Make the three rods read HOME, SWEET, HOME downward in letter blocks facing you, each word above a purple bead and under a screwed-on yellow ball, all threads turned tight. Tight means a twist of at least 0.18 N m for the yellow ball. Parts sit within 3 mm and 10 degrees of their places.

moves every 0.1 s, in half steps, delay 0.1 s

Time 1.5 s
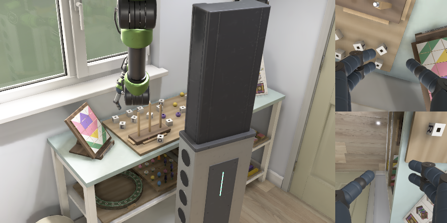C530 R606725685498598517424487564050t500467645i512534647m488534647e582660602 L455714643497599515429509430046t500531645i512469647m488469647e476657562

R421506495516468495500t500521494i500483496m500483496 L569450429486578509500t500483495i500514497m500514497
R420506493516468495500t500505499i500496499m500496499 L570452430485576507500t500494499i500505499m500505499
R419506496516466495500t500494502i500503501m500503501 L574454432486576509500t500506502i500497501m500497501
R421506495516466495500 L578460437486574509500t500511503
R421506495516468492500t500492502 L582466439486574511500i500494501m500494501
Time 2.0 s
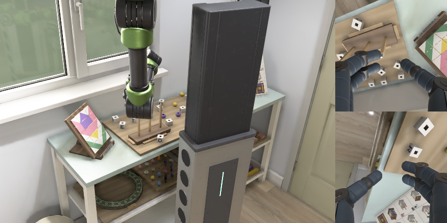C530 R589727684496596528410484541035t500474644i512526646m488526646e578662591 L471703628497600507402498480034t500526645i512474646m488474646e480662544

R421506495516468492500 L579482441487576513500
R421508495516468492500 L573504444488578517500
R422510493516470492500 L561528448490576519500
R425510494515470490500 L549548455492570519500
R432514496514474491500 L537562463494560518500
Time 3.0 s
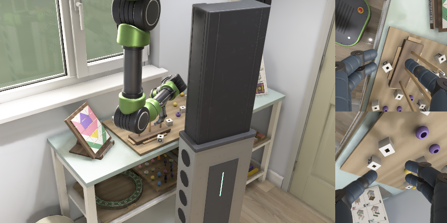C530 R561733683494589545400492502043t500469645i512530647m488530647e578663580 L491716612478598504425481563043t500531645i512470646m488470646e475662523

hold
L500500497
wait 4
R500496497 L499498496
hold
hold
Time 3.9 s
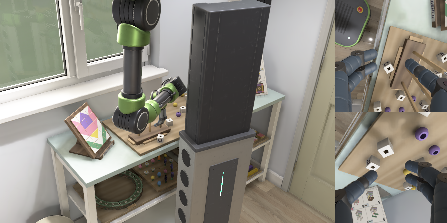C530 R561733683494589545400492502043t500469645i512530647m488530647e578663581 L491718611479598505426481564043t500531645i512470646m488470646e474662522

hold
R499500498500498500500t500501500i500499500m500499500 L500498497
R489502499500496500500t500503500i500498500m500498500 L492486496
R474508500497494497500t500508498i500494499m500494499 L481472495500498500500
R446520503495488494500t500504499i500497499m500497499 L462446492
R421532505492482491500t500499500i500500501m500500501 L446426490502496499500
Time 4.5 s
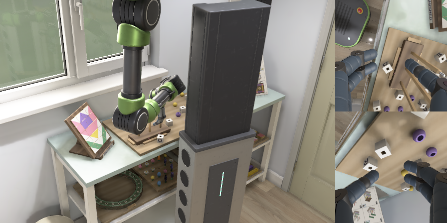C530 R558734683494590544400493499036t500474645i512527646m488527646e578663581 L489715611479598505425481564043t500531645i512470646m488470646e474662521

R407546506492480491500i500502500m500502500 L430410490502496499500
R410554503492480491500 L417406487500494497500
R432552501494484492500i500501500m500501500 L408410485501492494500
R457542501 L399418484501488494500
R482524500 L391432483502484493500
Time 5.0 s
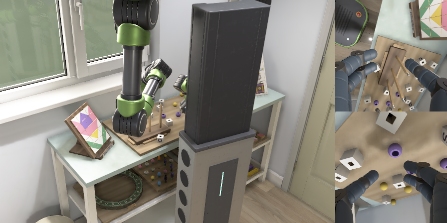C530 R541745684495592538401500486039t500471645i512528646m488528646e570662592 L473696608482598504422483561043t500531645i512470646m488470646e474661514

R494510499498498501500 L385444482501480492500
R500500497 L380454479500478490500
L377458482500478490500
L375460483500478490500
L375460483500476490500
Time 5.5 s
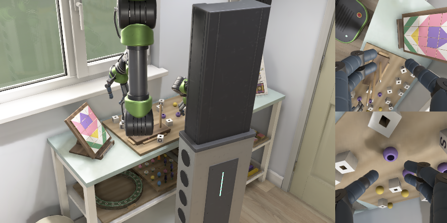C530 R539747684494593537401500485040t500471645i512528647m488528647e569661595 L447685605489599503413489548043t500531645i512470646m488470646e481661514

L375460483500476490500
L377462482500476490500
L385470482498478491500
L399480484498482491500
L427494487498486494500
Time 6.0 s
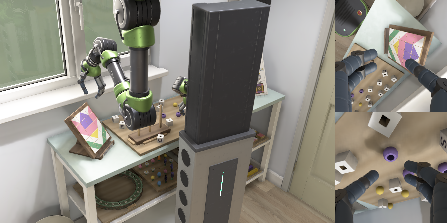C530 R539747685494593537401500485040t500471645i512528647m488528647e569661594 L421678601498600501405497533043t500531645i512470646m488470646e481663529

L454504491
hold
L495502497500498500500
hold
hold
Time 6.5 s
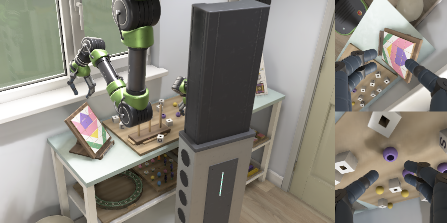C530 R539747684494593537401500485040t500471645i512528647m488528647e569661594 L413678600500600500404500528043t500531645i512470646m488470646e477663534

L502500499
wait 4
L504498499
hold
hold
L502500499
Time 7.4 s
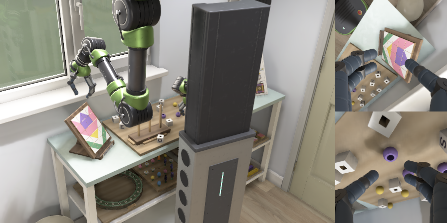C530 R539747684494593537401500485040t500471645i512528647m488528647e569661594 L414678600500600500404500528043t500531645i512470646m488470646e477663534

hold
R502506499
R502518499
R503530500
R501538502
R501540502
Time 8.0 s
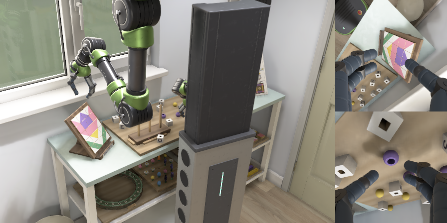C530 R539750685494593537401500485040t500471645i512528647m488528647e568661595 L414678600500600500404500528043t500531645i512470646m488470646e477663534

R500538500
R500530497
R500520497 L500498497
R503512497
R502506499
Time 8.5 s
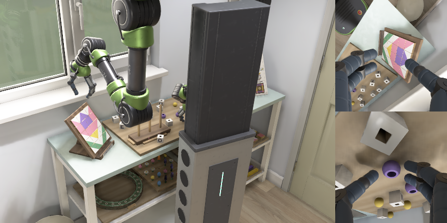C530 R539757685494593537401500485040t500471645i512528647m488528647e565660600 L413678600500600500404500528043t500531645i512470646m488470646e477663534

hold
hold
hold
R502500499t500504500i500496500m500496500
Rt500507500i500493500m500493500
R502502499t500508498i500494498m500494498
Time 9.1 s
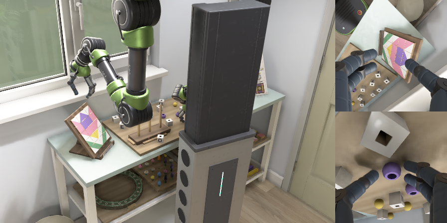C530 R539758685494593537401500485037t500473645i512527647m488527647e565660600 L413678600500600500404500528043t500531645i512470646m488470646e477663534

Rt500502500i500497500m500497500
Rt500504500i500496500m500496500
Rt500502501
Rt500503501i500496501m500496501
R502496499t500508497i500494498m500493498
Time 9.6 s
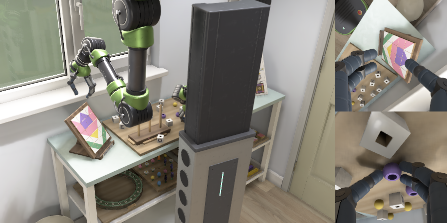C530 R539758685494593537401500485024t500479645i512520646m488521647e565659601 L413678600500600500404500528043t500531645i512470646m488470646e477663534

R502494499t500519491i500485494m500485494
R502490499t500524488i500481492m500481492
R499482496t500520491i500484494m500483493
R494470489500498500500i500483493m500482493
R481450474500494500500t500520492m500481493
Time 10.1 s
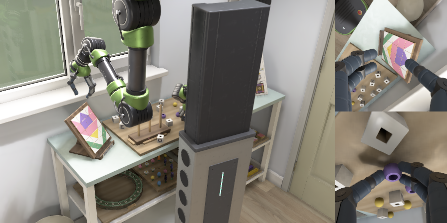C530 R539756685494593537401500485019t500483644i512518646m488519646e565660600 L413678600500600500404500528043t500531645i512470646m488470646e477663534

R469434456499490498500
R453426435497484500500
R440430420497478500500
R431434412497476500500
R428438409497474500500
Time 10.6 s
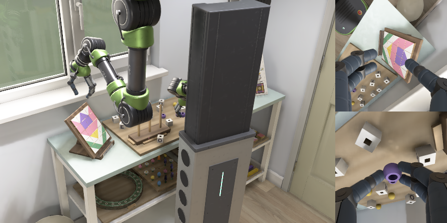C530 R530743673491593535403500475019t500482644i512518646m488519646e571662589 L413678600500600500404500528043t500531645i512470646m488470646e477663534

R427438407497474500500t500519492i500484494m500483493
R429438406496474501500
R429438406496474501500
R427440407496474501500
R426440408498474501500m500483494
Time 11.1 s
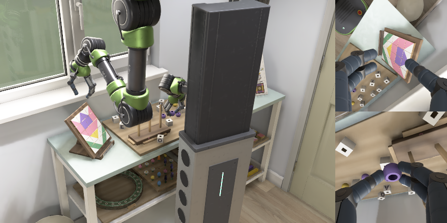C530 R515729653485594531410500457019t500482644i512518646m488519646e577663580 L413678600500600500404500528043t500531645i512470646m488470646e477663534

R422440414498476501500
R414440426498478501500
R402440443498480501500
R390442469498484501500
R383448486498488501500
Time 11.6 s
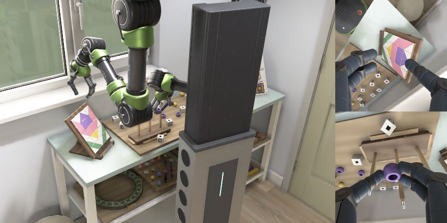C530 R496716637480594528418499443019t500482644i512518646m488519646e575663581 L413678600500600500404500528043t500531645i512470646m488470646e477663534

R388460501498492501500
R400472504498494501500
R428488504
R457498501
R482504500
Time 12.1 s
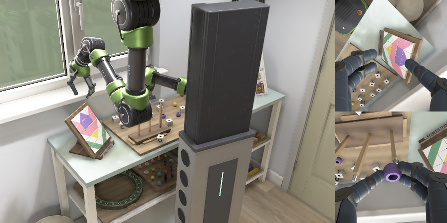C530 R474710637478594526421499438019t500482644i512518646m488519646e556660586 L413678600500600500404500528043t500531645i512470646m488470646e477663534

hold
hold
hold
hold
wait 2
R504500499
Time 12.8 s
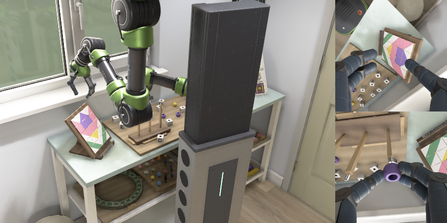C530 R473711637478594526421498438019t500482644i512518646m488519646e554659587 L413678600500600500404500528043t500531645i512470646m488470646e477663534

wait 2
R503498500
hold
Rt500518493m500482493
hold
R504504499
R506508501500498500500
R507516499
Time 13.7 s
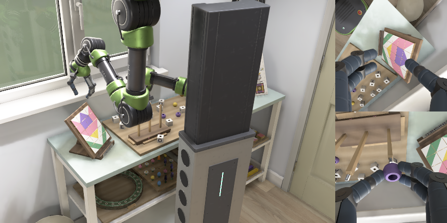C530 R473711637478594526421498438019t500482644i512518646m488519646e554659587 L413678600500600500404500528043t500531645i512470646m488470646e477663534

R504518499
R504522499
R502520499
R502520499
R502518499
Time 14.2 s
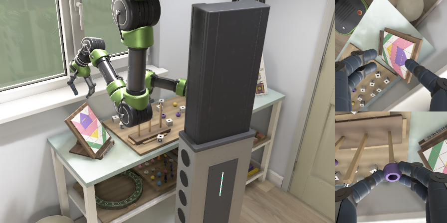C530 R473715637478594525422498438019t500482644i512518646m488519646e555660587 L413678600500600500404500528043t500531645i512470646m488470646e477663534

R502516499
R503518500
R503524500
R504534499
R503548497
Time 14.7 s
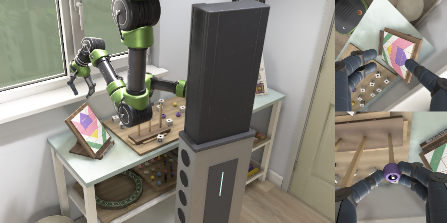C530 R473720637478594525422498438019t500482644i512518646m488519646e554659587 L413678600500600500404500528043t500531645i512470646m488470646e477663534

R503560497
R502578499
R503590500
R504600499
R504598499
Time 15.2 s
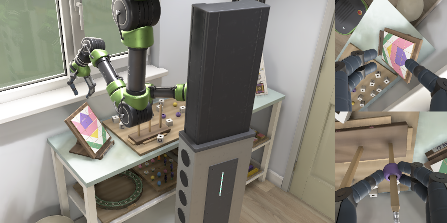C530 R473736637478594525422499438019t500482644i512518646m488519646e552659587 L413678600500600500404500528043t500531645i512470646m488470646e477663534

R503580497
R502558499
R502536499
R503524500
R504516499
